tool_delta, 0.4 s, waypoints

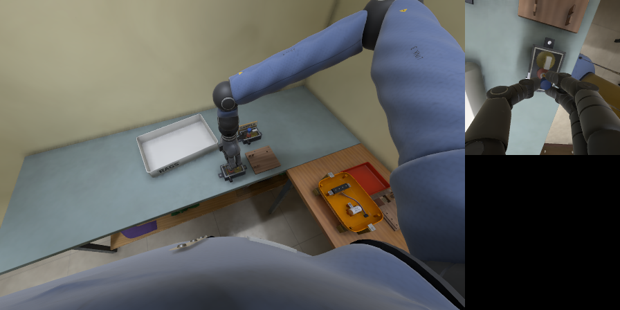R -11 705 417, 2 100 -8, 50 -8 -86, 6, tips 0 -14 176, 15 14 177, -15 16 178. Base. Head 3 57. Camera 1614, 0 84 55, 100 0 0

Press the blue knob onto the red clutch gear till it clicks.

R500500506500500500494t500525487i500481492m500477489 B500500500 E501499
